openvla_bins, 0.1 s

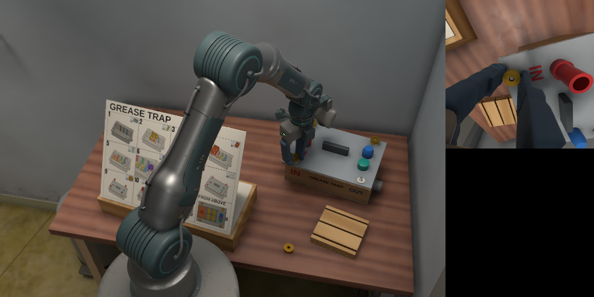R 226 21 1439, 5 69 72, 84 -42 34, 27. Base. Camera 1197, -6 -69 -72

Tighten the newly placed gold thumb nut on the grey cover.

128 128 128 129 136 136 0 128 128 128
